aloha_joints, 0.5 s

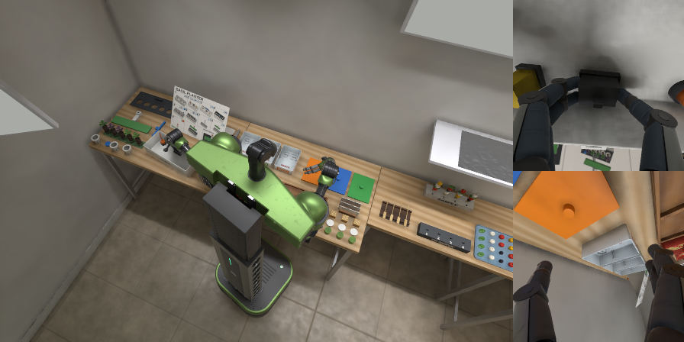R joints -14 9 117 9 -75 -137, 559 -2 152, 10 61 -78, -98 21 4, 126, tips 0 -75 146, 12 74 147, -12 74 147. L joints 85 19 91 -2 -69 -165, 149 785 36, 14 1 -99, -13 99 -1, 44, tips 0 31 145, 12 -31 146, -12 -31 146. Torso joints 642. Base. Camera -431 -391 1694, 40 34 -85, 65 -76 0
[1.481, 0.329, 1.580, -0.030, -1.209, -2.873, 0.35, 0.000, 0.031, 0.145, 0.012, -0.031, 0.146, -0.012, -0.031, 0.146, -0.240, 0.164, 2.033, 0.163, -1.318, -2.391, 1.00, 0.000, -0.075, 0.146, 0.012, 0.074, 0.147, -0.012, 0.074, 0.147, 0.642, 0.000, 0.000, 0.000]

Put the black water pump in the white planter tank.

[1.480, 0.342, 1.613, -0.030, -1.254, -2.874, 0.43, 0.000, 0.037, 0.145, 0.012, -0.036, 0.147, -0.012, -0.036, 0.146, -0.268, 0.231, 1.989, 0.121, -1.365, -2.364, 1.00, 0.000, -0.075, 0.146, 0.012, 0.074, 0.147, -0.012, 0.074, 0.147, 0.642, 0.000, 0.000, 0.000]
